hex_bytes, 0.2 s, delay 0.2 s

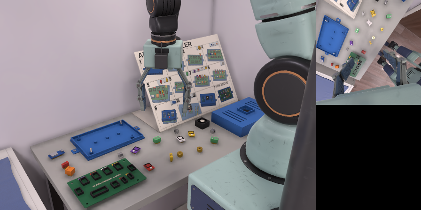R 12 397 782, 0 100 0, 99 0 -15, 105. Base. Camera 598, -1 45 89, 100 1 0

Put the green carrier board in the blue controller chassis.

66A69898E80980BA463D3800800800
